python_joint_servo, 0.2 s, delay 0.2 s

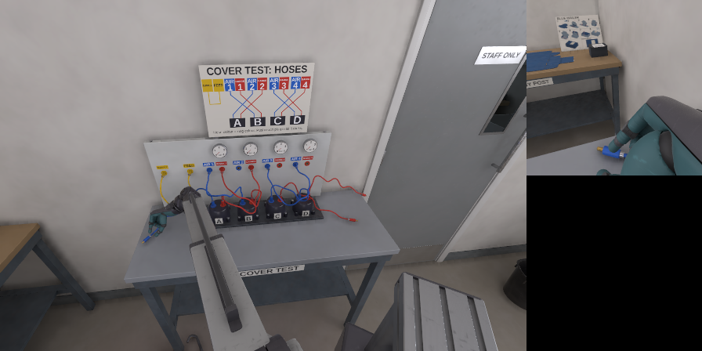R joints 40 78 258 55 -74 -39, 721 -325 908, 3 65 -76, 100 -3 2, 8, tips 15 28 122, 15 67 123, 6 36 87, -9 31 79, -19 32 71. Torso joints 699. Base. Head -64 35. Camera -8 90 1696, 35 -74 -58, -90 -43 0
arm.servo_j([0.697, 1.365, 0.258, 0.964, -1.290, -0.681])
arm.gripper.move(0.008)
arm.move_thumb(0.015, 0.028, 0.122)
arm.move_index(0.015, 0.067, 0.123)
arm.move_middle(0.006, 0.036, 0.087)
arm.move_ring(-0.009, 0.031, 0.079)
arm.move_little(-0.019, 0.032, 0.071)
torso.move(0.699)
base.move(0.000, 0.000, 0.000)
head.move(-1.123, 0.615)

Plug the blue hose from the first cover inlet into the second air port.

arm.servo_j([0.688, 1.363, 0.263, 0.953, -1.276, -0.684])
arm.move_index(0.015, 0.066, 0.123)
arm.move_ring(-0.009, 0.031, 0.078)
arm.move_little(-0.018, 0.033, 0.071)
base.move(0.000, 0.000, -0.001)
